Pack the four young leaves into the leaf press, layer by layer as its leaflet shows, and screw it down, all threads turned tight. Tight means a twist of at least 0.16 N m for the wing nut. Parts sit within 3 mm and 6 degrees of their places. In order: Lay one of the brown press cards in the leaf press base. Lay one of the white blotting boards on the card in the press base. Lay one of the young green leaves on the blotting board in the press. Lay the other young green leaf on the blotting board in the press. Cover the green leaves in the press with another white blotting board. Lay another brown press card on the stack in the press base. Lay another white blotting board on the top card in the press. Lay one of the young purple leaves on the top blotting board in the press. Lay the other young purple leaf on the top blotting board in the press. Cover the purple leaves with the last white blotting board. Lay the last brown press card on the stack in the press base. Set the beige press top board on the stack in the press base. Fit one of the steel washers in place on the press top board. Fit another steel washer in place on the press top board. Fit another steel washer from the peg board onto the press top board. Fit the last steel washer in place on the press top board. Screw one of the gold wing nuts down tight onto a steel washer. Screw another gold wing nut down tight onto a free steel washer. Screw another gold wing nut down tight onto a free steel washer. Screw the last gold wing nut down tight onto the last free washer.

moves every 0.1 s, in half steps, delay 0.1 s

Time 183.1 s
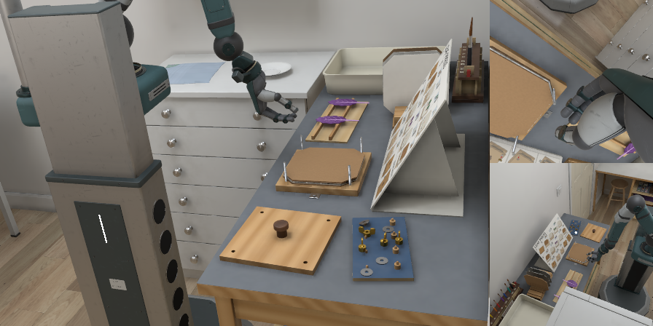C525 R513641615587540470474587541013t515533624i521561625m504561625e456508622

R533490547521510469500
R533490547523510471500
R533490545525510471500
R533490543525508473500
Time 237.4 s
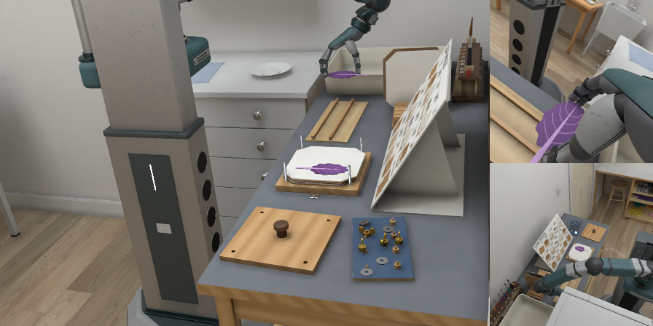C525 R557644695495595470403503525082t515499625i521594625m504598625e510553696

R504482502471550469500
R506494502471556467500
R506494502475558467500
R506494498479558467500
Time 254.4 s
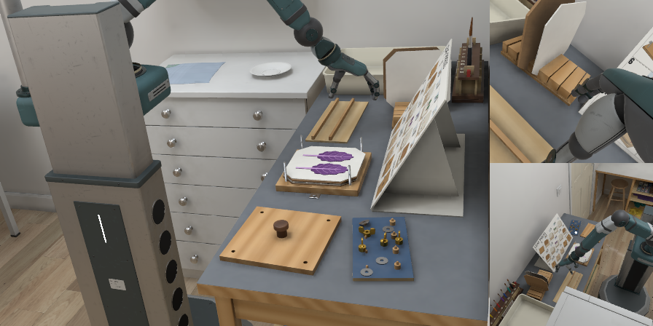C525 R558646650500597523599504484096t515488623i521606624m504606625e474526631

hold
hold
hold
hold
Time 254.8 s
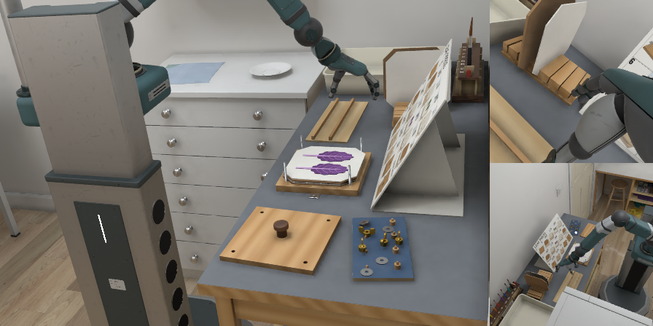C525 R558646650500597523599504484096t515488623i521606624m504606625e474526631

hold
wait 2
R500496506494488492500t500516501i500483501m500488500
R501494514487478486500
R501492518483472483500t500514500i500486500m500488500
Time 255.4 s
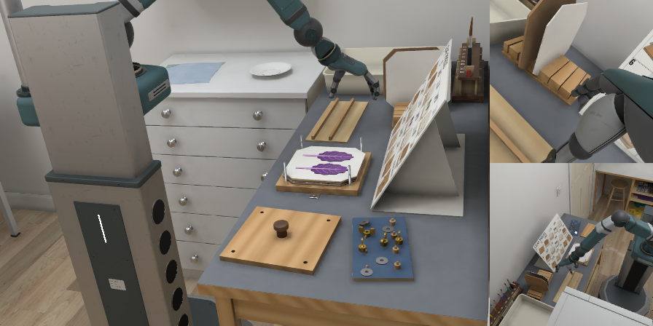C525 R558646650501598522599502487096t515491624i521601625m504604625e474526631

R499494518481472481500t500512500i500488500m500488500
R499494518481472481500t500514500i500487500m500488500
R499492520481474481500t500514500i500487500m500488500
R499492520481474481500t500511500i500488500m500488500
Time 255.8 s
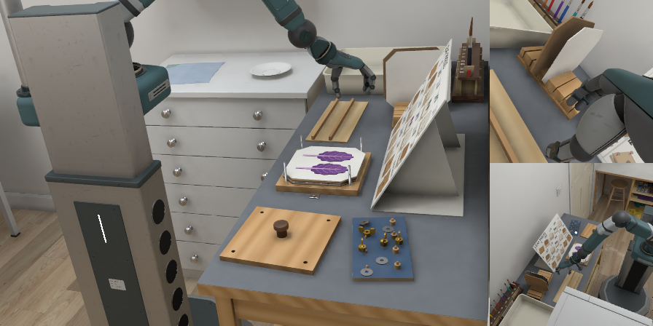C525 R558645653510599510599489508058t515511624i521581625m504587625e473525633

R501494518481474481500t500509500i500489500m500488500
R499496518481476481500t500509500i500489500m500488500
R499496518481476479500t500509500i500493500m500488500
R499494518479476479500t500509500i500495500m500489500
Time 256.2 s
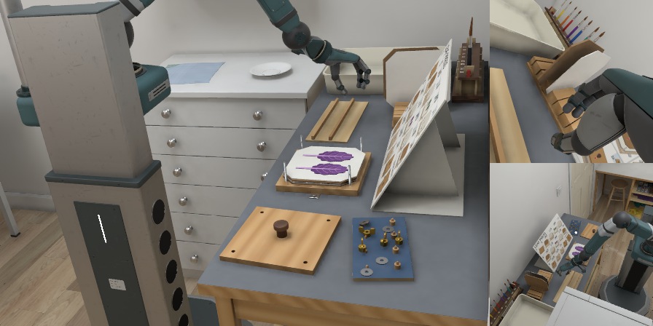C525 R559643657523597500593478528031t515524624i521567625m504572625e472525635

R499494518479476479500t500503500i500497500m500495500
R499494518479478479500t500503500m500496500
R499496518479478479500t500501500m500499500
R499496518479480479500i500499500
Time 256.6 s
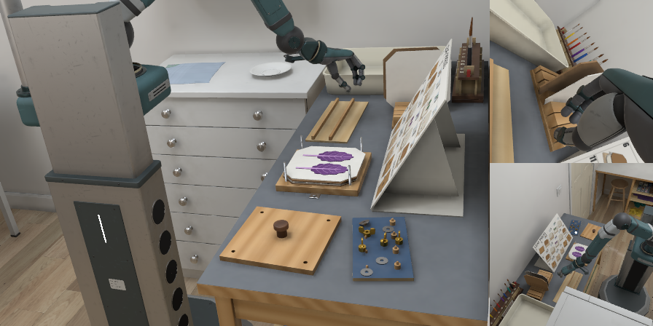C525 R559642660539592490583470547017t515530624i521562625m504562625e472526637

R499496518477480479500t500502500m500499500
R499496518477480477500
R499496518477480477500
R499496518477482477500
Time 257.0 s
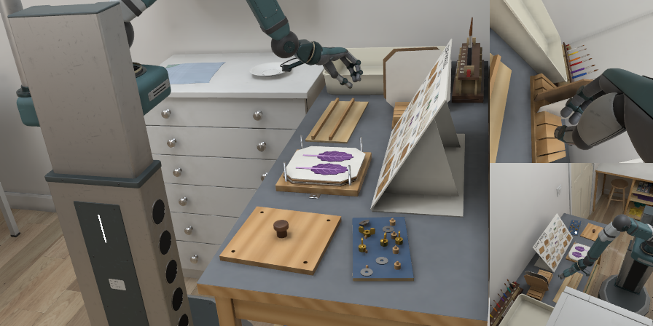C525 R560640663555582483570467564013t515532624i521561625m504561626e473527640

R499496516477484477500
R499496516477484475500
R499498518477484475500
R499498518475486475500
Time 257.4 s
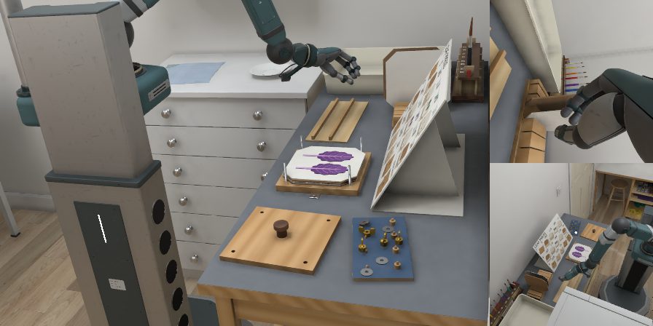C525 R560639666570568478555468577013t515533624i521561625m504560625e474530642

R499498516475486475500
R499498516475488475500
R501496518477488473500
R501498518477490473500
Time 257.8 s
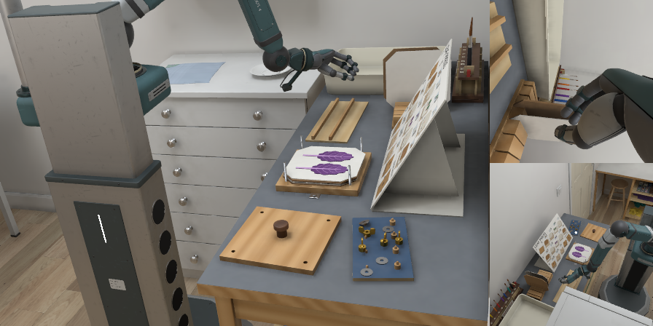C525 R560638670583550475542474587013t515533624i521561625m504560625e475534645

R501498516475490473500
R501498516475492473500
R501498516475492473500
R501498516475494473500
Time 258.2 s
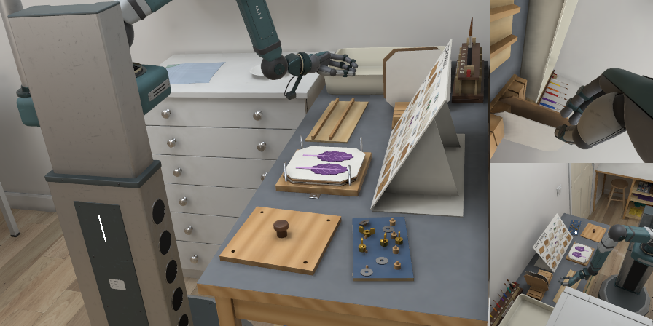C525 R561636673592529475531483594013t515533624i521561625m504560625e477539648

R503498516475494471500
R511504514475496471500
R522512511477498473500
R544526502485502483500
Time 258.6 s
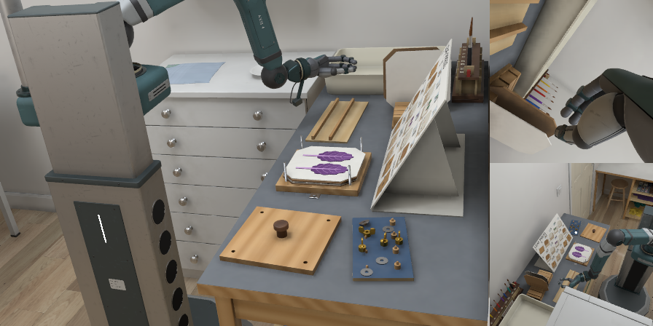C525 R562635676597505475525495597013t515533624i521561625m504560625e479546651

R560534492494506490500
R544526490
R518512495
hold
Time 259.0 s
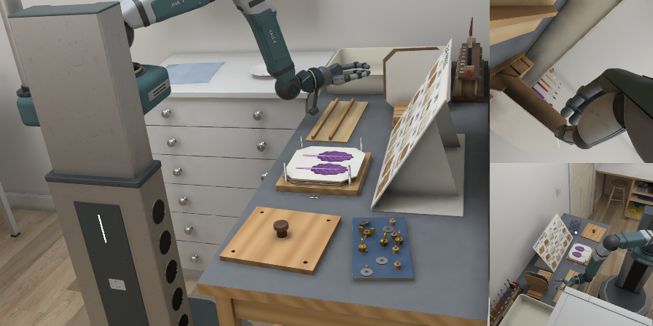C525 R572641675596494473527499596013t515533624i521561625m504560625e483557650

hold
hold
hold
R522498497498502502500
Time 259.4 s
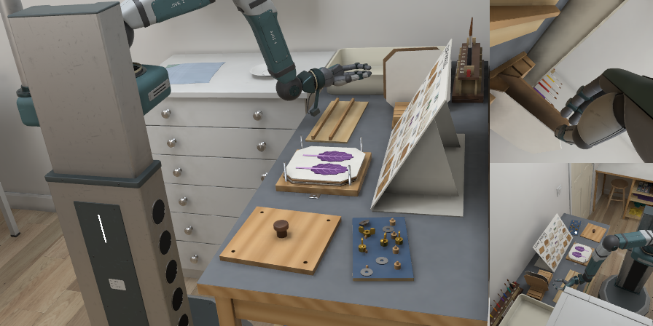C525 R572641675596494473527499596013t515533624i521561625m504560625e484557650

R542496494496504502500
R552498492
R548500492498504502500
R542500492
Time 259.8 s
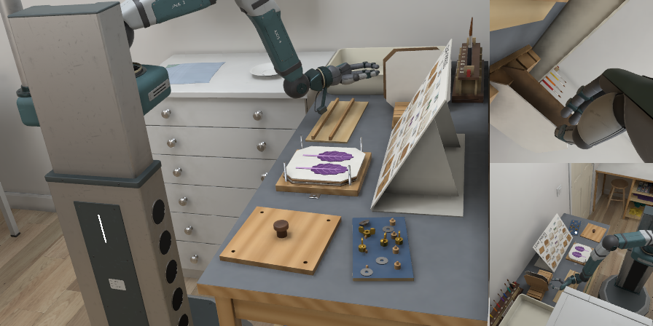C525 R578640675596495471529501596013t515533624i521561625m504560625e484559649

R536498493500504502500
R522498495
hold
R500500500500500500500
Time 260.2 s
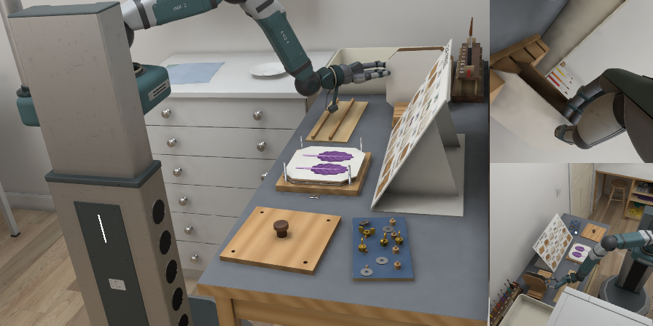C525 R586640673595496469531502595013t515533624i521561625m504560625e485561648

Rt500504500i500496500m500496500
Rt500508498i499496499m500497499
Rt500503500i500497500m500497500
Rt500508498i500495499m500497499
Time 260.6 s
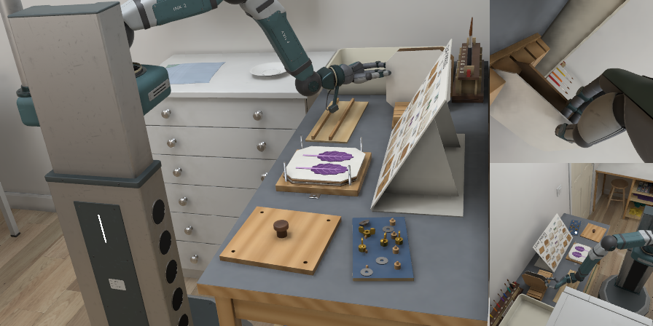C525 R586640673595496469531502595007t515536624i521558625m504558625e486561647

Rt500501501i500497501m500496501
R500500502t500502500i500496500m500495500
Rt500496501i500502500m500495500
R500500502t501513495i499492496m500497497
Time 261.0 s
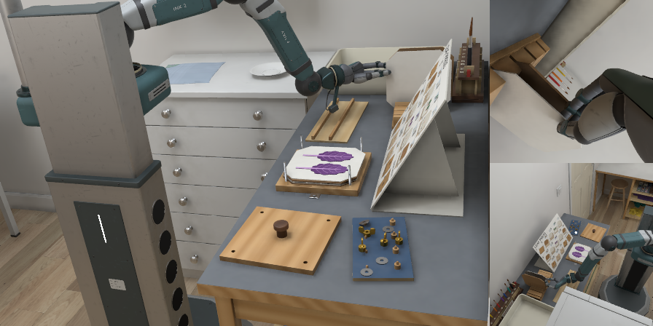C525 R586640673595496469531502595000t515539624i521555626m504554626e486561648

Rt503528487i499483492m501493495
Rt505537479i498477488m501490493
hold
R500498500i493479489
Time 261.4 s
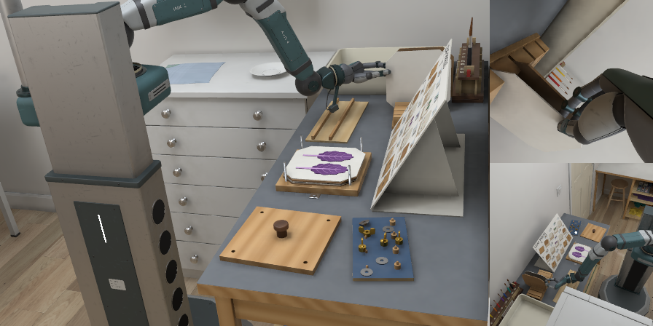C525 R586640673595495469531502595000t516541623i526552624m504553624e485561648

R500472500i496478488
R498446502m501489494
R484432505498498500500
R468432507494498502500
